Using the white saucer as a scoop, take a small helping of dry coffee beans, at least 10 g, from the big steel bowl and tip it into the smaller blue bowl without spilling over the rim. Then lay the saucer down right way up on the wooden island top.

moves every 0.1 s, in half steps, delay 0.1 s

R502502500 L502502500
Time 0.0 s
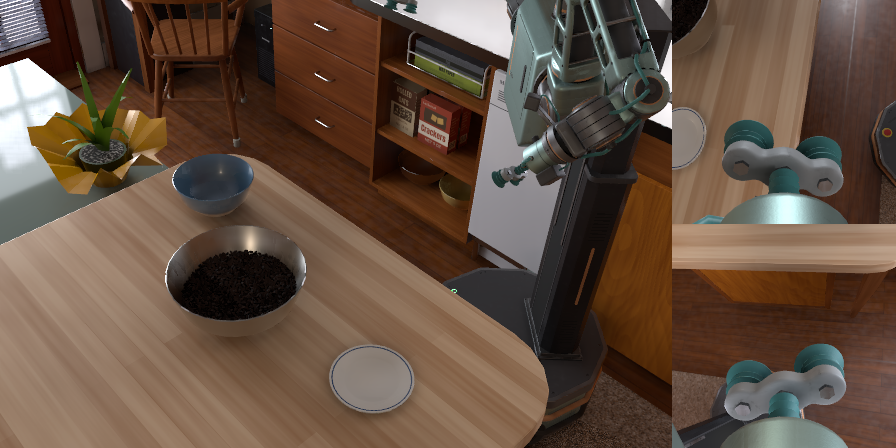C540 R539672647474580447412503547040e585630744 L578689509440577524570536561040e609606553

L491504505504498499500
L472508516508494501500
L449512527514488502500
L432516537518484502500
L419520543522482501500
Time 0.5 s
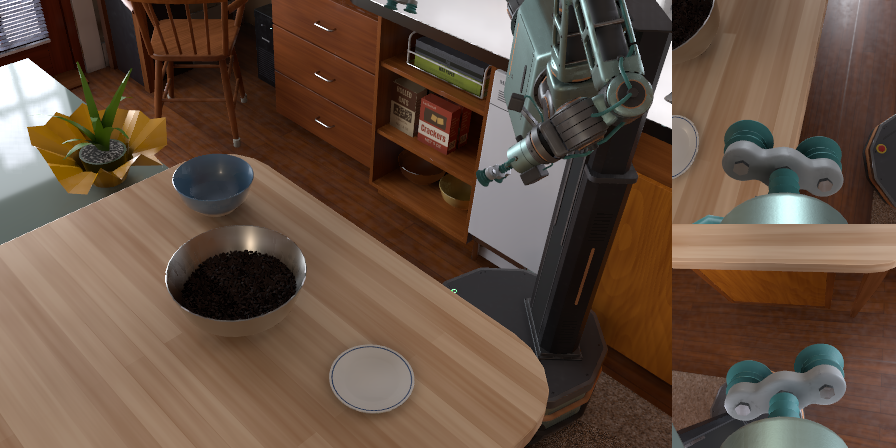C540 R539672647474580447412503547040e585630744 L570690513438574526566532568040e607606553

L411522546524480501500e447514509
L409522548527478503500e443516509
R504500498 L409520548527478503500e445518509
L411520548525480503500e445518511
L413520547525480503500e443520513
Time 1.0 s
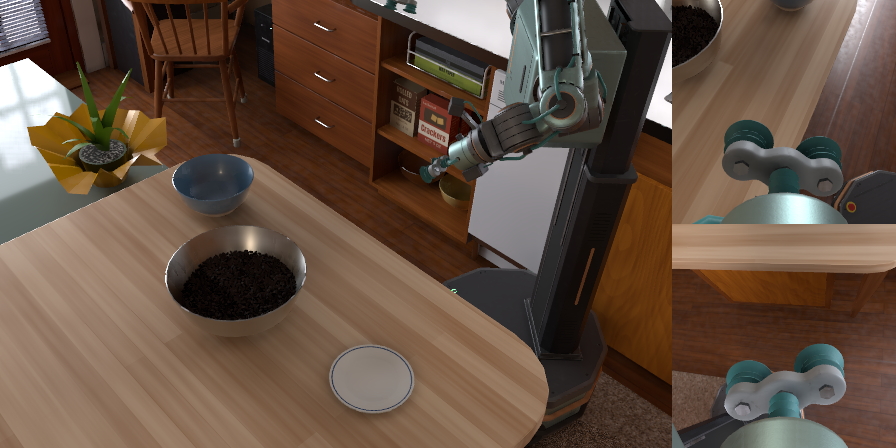C540 R539672647474581447412503547040e585630744 L543696526432566530551513585040e592610556

L411520548523482503500
L409520548518484502500
L409520546512488502500
L409520546508492503500
L409522548e437536542
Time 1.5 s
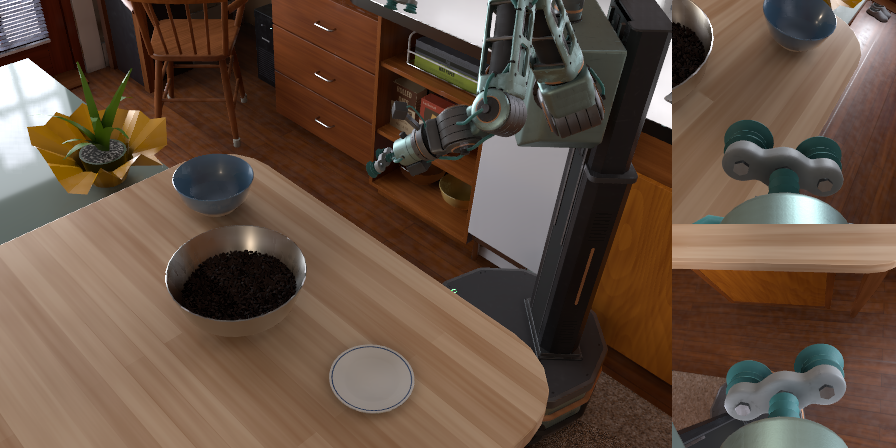C540 R539672647474580447412503547040e585630744 L518701538427561531540501592040e579616562

L409522548502498502500e437538546
L409522548e443540545
L409520548e449540543
L409520548e451540541
L409518546e452542536
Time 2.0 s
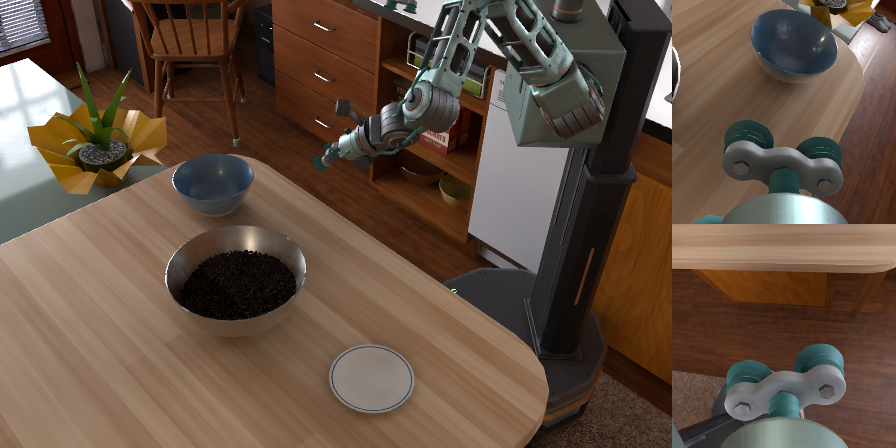C540 R539672647474580447412503547040e585630744 L495706550427560532539499592040e568623571

L411520546e456546532
L411520546e457548528
L411520546e460546519
L415518543e469536494
L428514537e477526475
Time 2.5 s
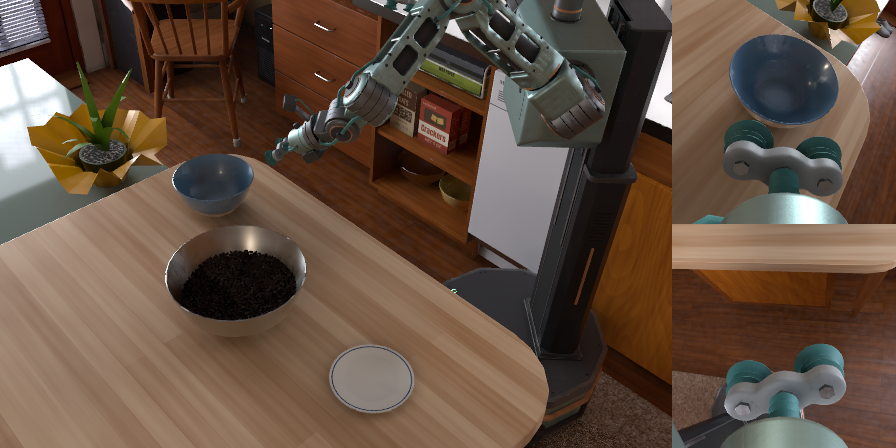C540 R539672647474580447412503547040e585630744 L470711562427561532540500592040e558633579

L443510527e480522472
L466506516e483520480
hold
hold
L504498498
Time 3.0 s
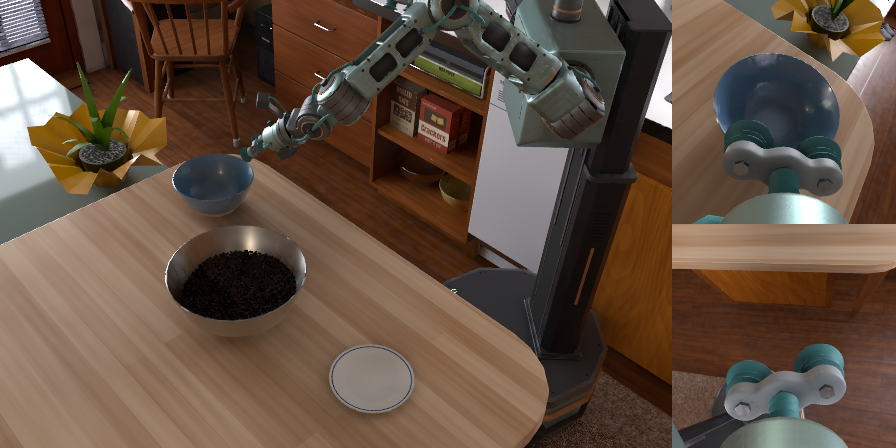C540 R539672647474580447412503547040e585630745 L459713567427560532539500592040e555636574

hold
hold
L503502496
hold
hold
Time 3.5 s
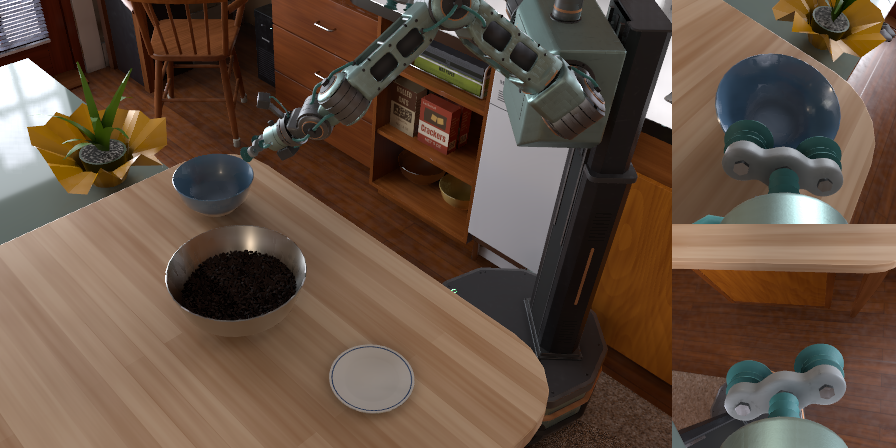C540 R539672647474580447412503547040e585630744 L459713567426560531539500592040e555636574

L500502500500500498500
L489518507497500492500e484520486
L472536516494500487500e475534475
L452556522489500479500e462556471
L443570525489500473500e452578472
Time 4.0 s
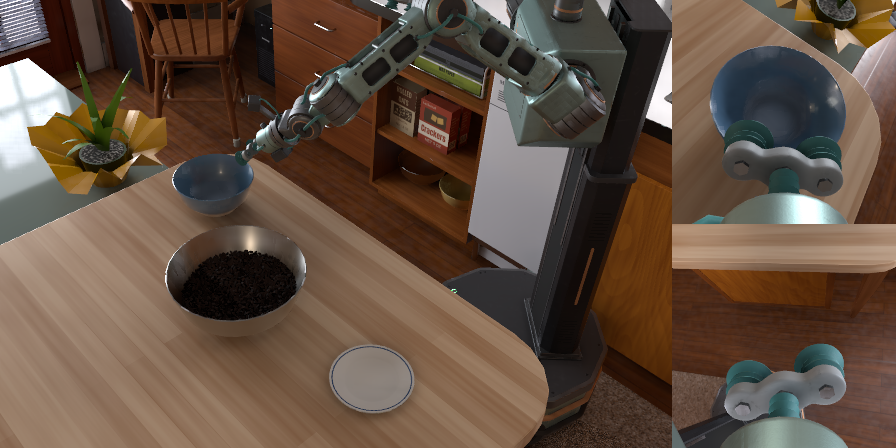C540 R540672647474580447412503547040e585630744 L453720570433568529540500592040e552641570

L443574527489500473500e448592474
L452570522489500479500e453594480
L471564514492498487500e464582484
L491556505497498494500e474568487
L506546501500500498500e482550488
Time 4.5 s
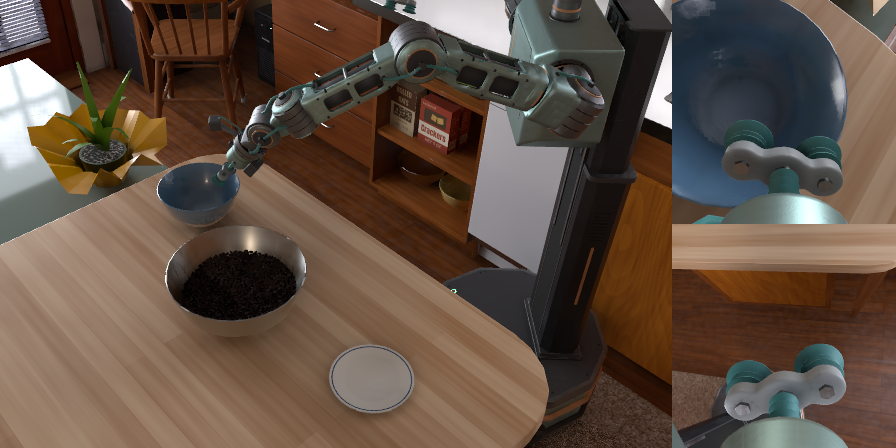C540 R539672647474581447412503547040e585630745 L442737574446581523539500592040e543657565

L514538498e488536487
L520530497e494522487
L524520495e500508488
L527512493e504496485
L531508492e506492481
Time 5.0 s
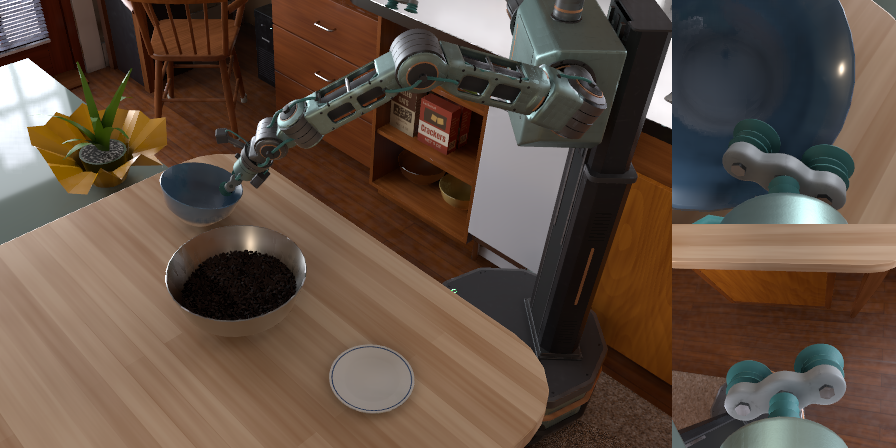C540 R540672647474580447412503547040e585630745 L446743574446581523539500592040e543660561

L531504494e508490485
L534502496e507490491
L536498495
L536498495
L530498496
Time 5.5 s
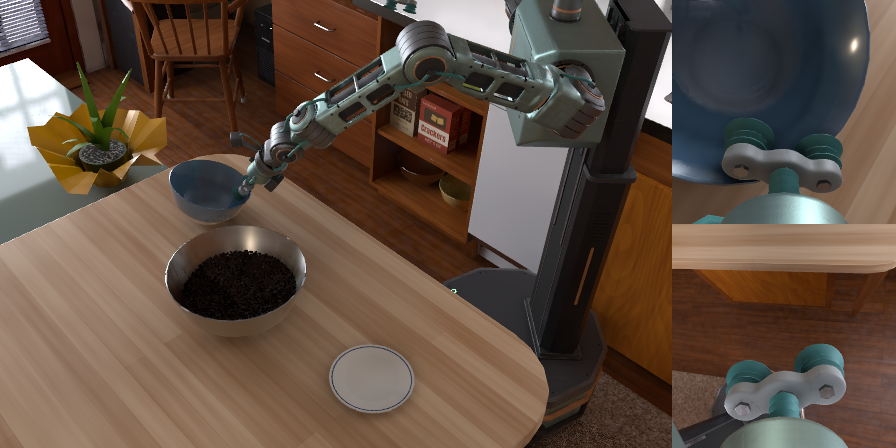C540 R539672647474580447412503547040e585630745 L454744573446581523539500592040e547653557

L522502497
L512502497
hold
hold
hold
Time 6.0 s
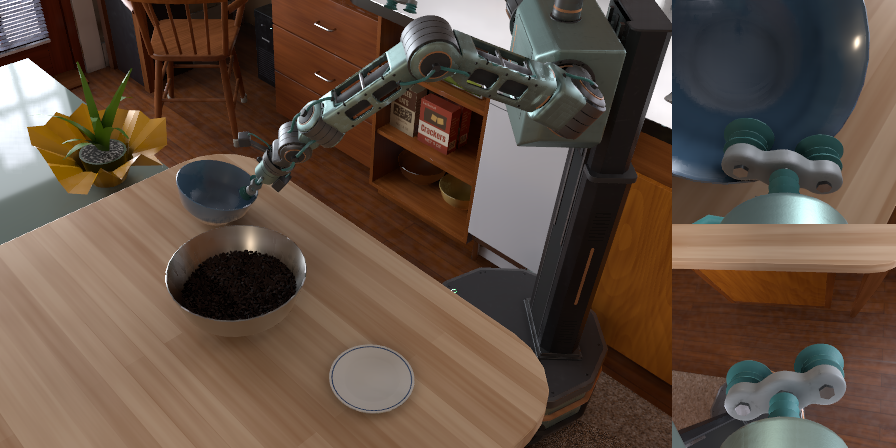C540 R539672647474580447412503547040e585630745 L457744572446581523539500592040e548651556

L502498500
L498496498
L494492499
L490492499
L488488500
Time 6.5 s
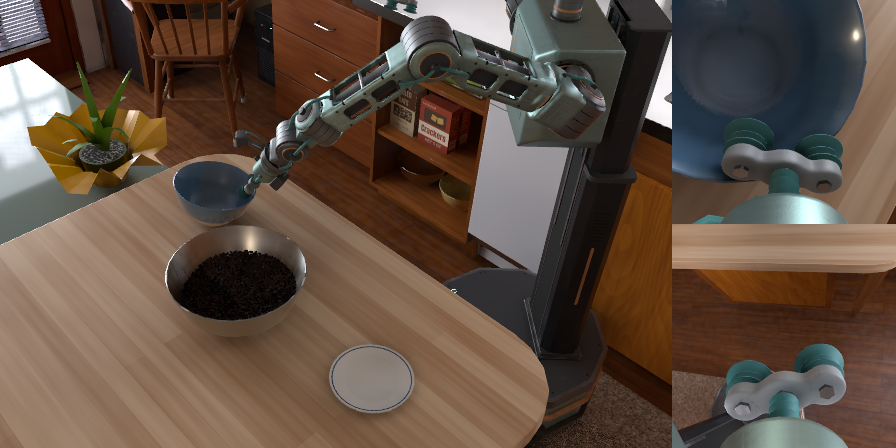C540 R539672647474580447412503547040e585630745 L455742572446581523539500592040e548651556

L490486499
L492478499
L496474499
L493468495498496496500
L487470492497492492500
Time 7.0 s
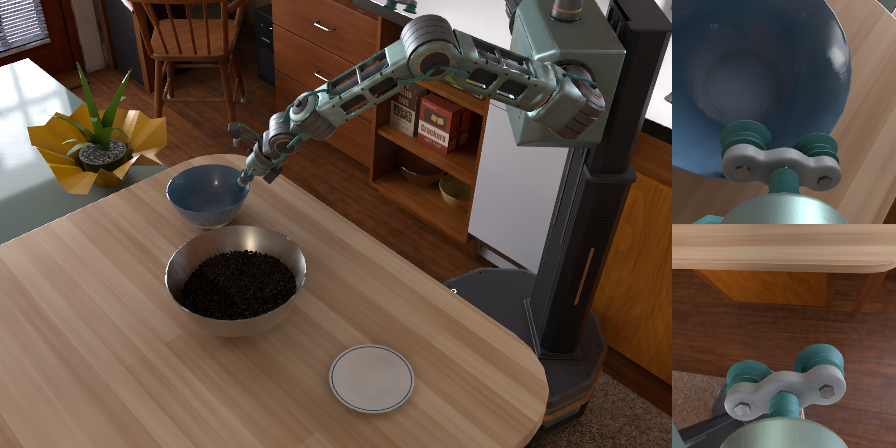C540 R539672647474581447412503547040e585630745 L452737572446581523539500592040e548651557

L480482488494488485500
L474492483491482477500e473550524
L469498480491478473500e465568527
L471500479493476473500e462584531
L478500483493480477500
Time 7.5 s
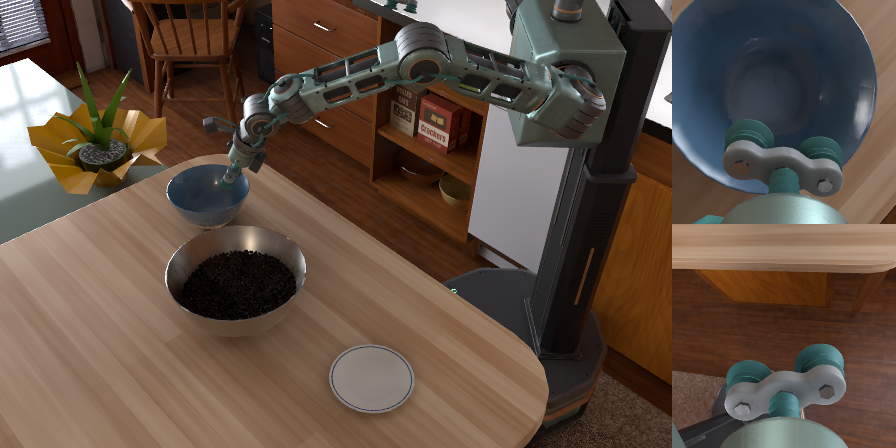C540 R539672647474580447412503547040e585630744 L444733567462592509522499597040e543660562

L488500487494486483500
L497498494497492492500
hold
hold
hold
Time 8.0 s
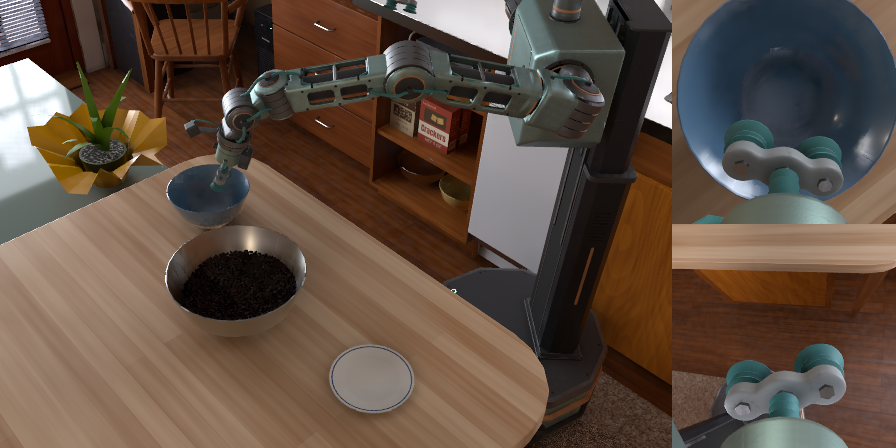C540 R539672647474580447412503547040e585630745 L442733566469595505515500599040e540668566

L506514497
L506530497
L508544499
L510550499500500500500
L512550498
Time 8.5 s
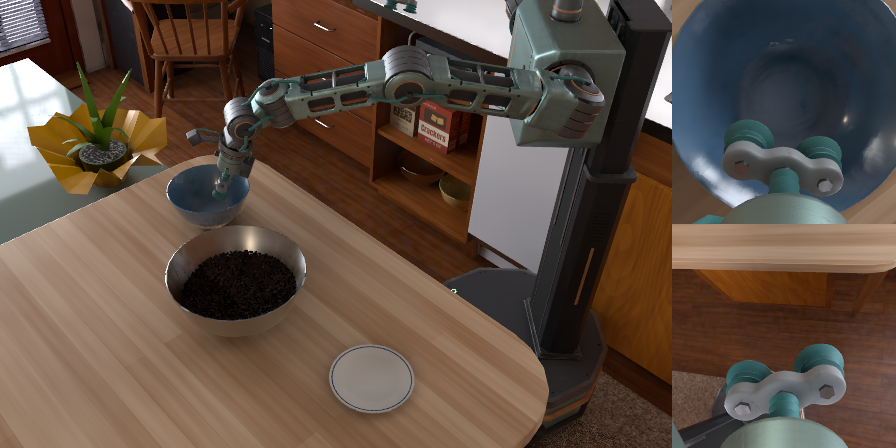C540 R539672647474580447412503547040e585630745 L442739566469595505516500599040e539670566

L516542500
L521524503
L525512507
L529502508e501496494
L532502510
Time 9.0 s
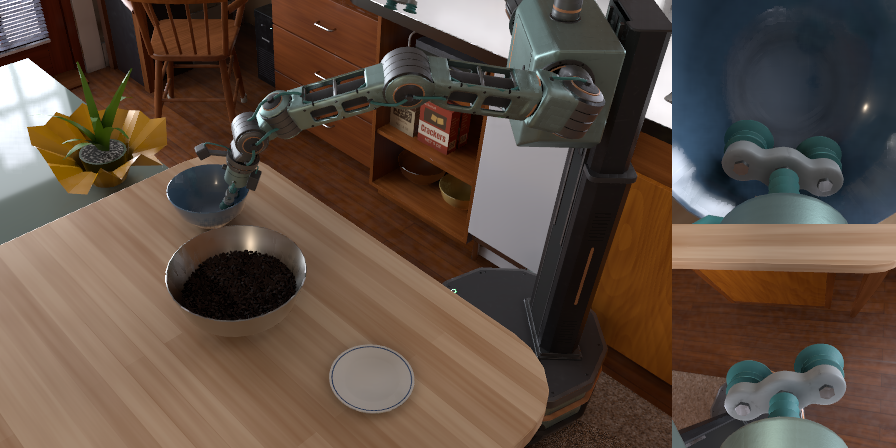C540 R539672647474580447412503547040e585630745 L446747567469595505516500599040e540669564

L532500512
L532502512
L530500512
L530500510
L525500509
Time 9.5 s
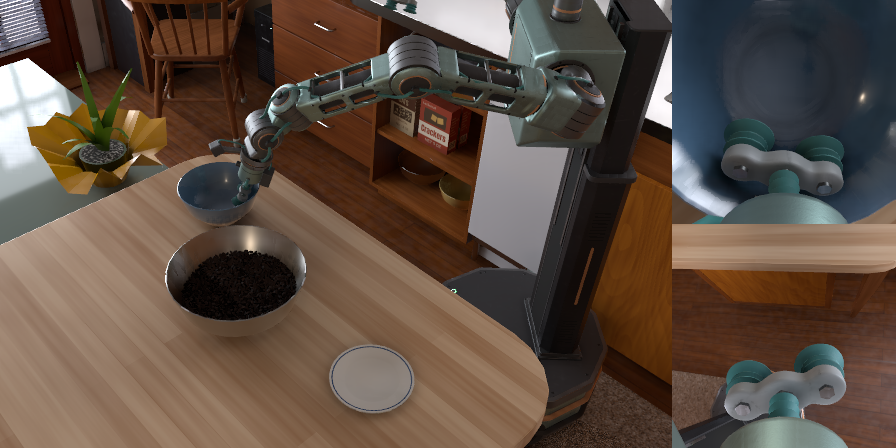C540 R539672647474580447412503547040e585630745 L452747570469595505515500599040e542663561

L521500505
L512500502
hold
hold
L500492500
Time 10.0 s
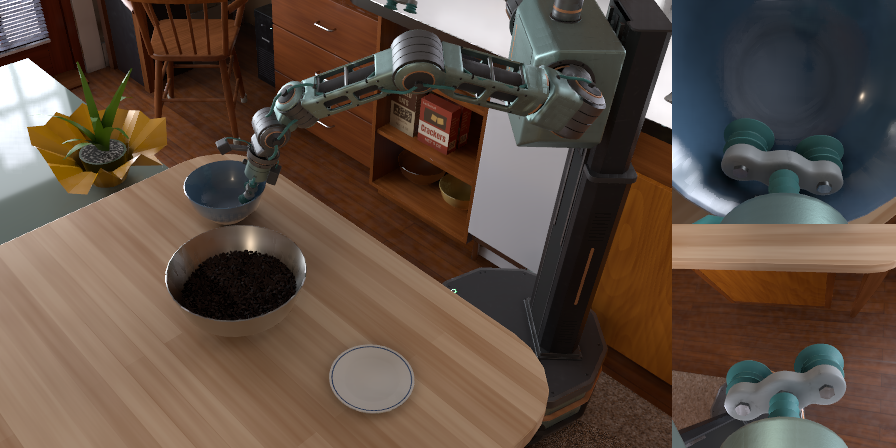C540 R539672647474580447412503547040e585630745 L455747571469595505515500599040e543660561

L496480501
L496462497
L503448490499498504500
L521444471499496510500
L540448453500492516500
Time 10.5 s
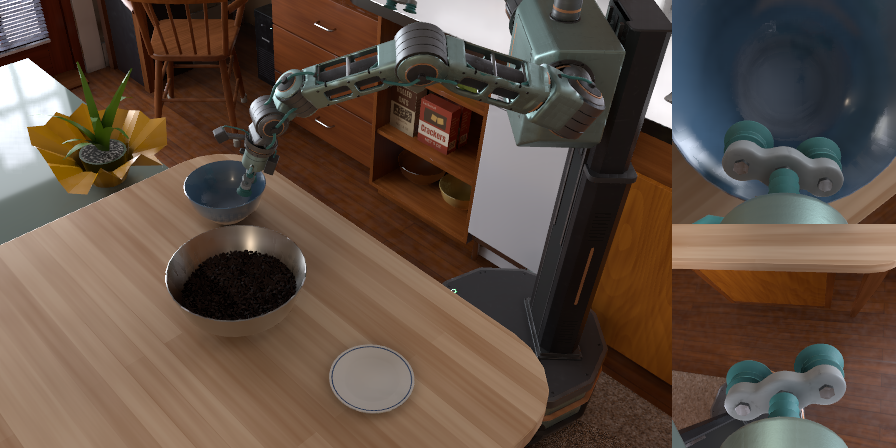C540 R539672647474580447412503547040e585630745 L455738570468594504515501599040e545656561

L556458430501490522500
L566468415502488528500
L567476411500486530500e560458420
L569478411500484530500e563466423
L568478413500484528500e567478421
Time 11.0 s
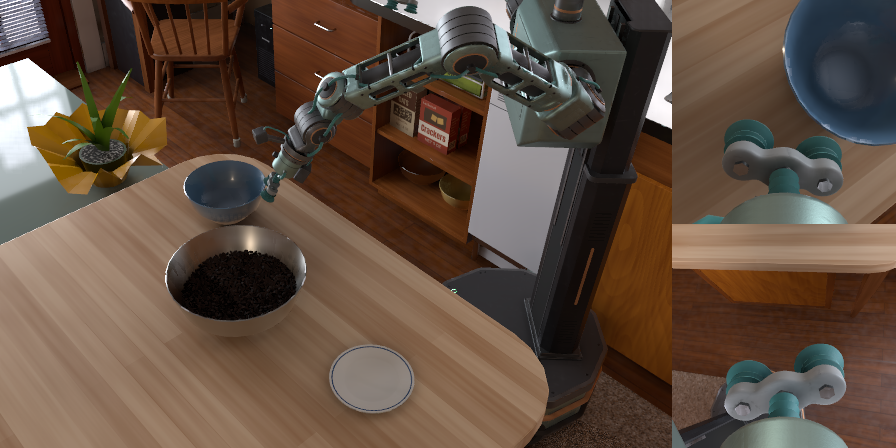C540 R539672646474580447412503547040e585630745 L472728548444583499502503600040e565638536

L567478411500486528500e570490419
L567482409500486530500e572500418
L569486407502486530500e575510420
L571494406501486526500
L571500406501488522500
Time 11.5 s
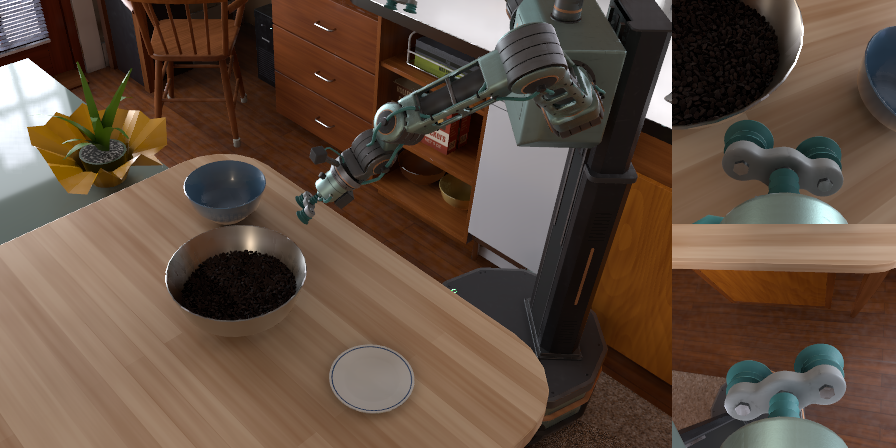C540 R539672647474580447412503547040e585630744 L491724524425565490488501599040e588637514

L569504409500492516500
L569510409499496508500e569520455
L567512411499498504500e545490490
L567512411e526472513
L569510409e509468523
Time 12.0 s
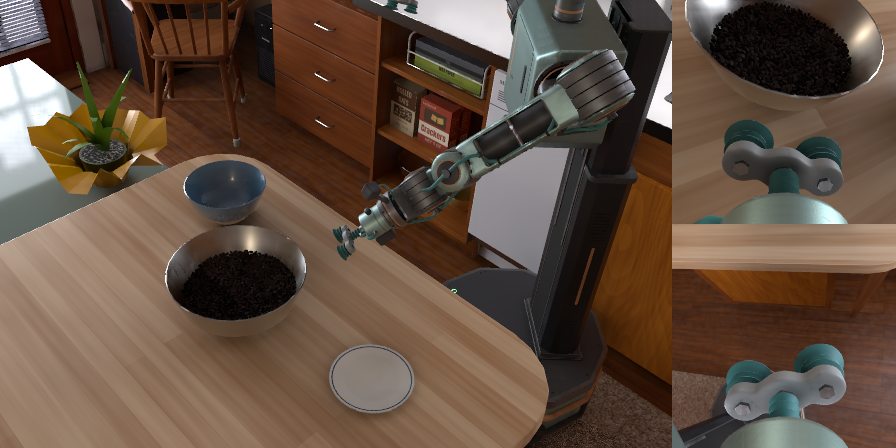C540 R539672646474580447412503547040e585630744 L509726500420558487484500599040e607638504

L571510406e499474520
L571512406e492486513
L571514404e481494510
L569514407e469504508
L569512409e462512501
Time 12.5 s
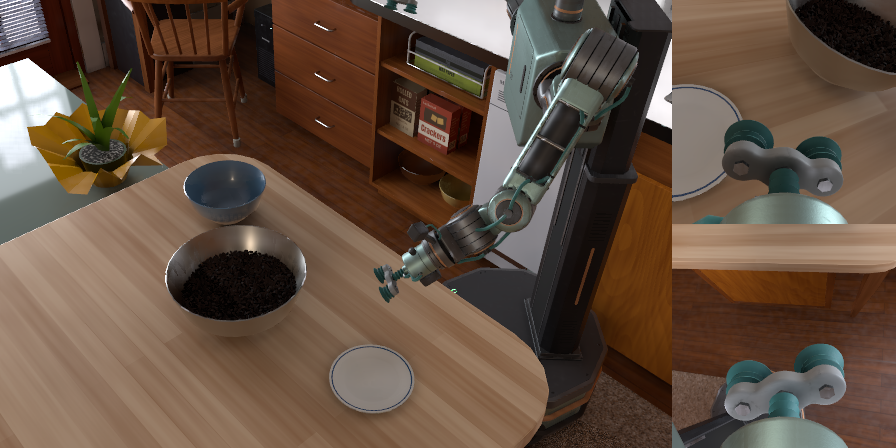C540 R539672646474580447412503547040e585630744 L526728478420559487484500599040e607634508

L566510413500500498500e484522486
L556512418501500496500
L536518433503498490500
L514522450502498482500
L486528471504500471500
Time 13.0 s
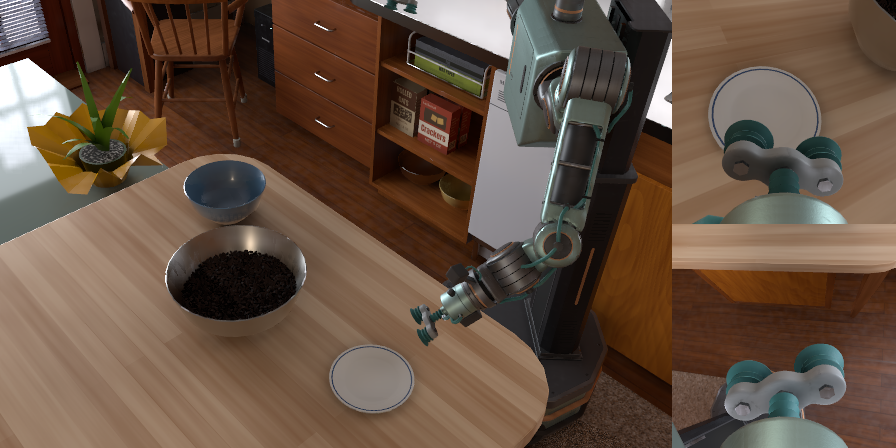C540 R539672646474580447412503547040e585630744 L540731457424564488484500599040e605639505

L466530488506500465500
L455532494505498461500
L455534494505498461500
L459534493505500463500
L463530493504500465500
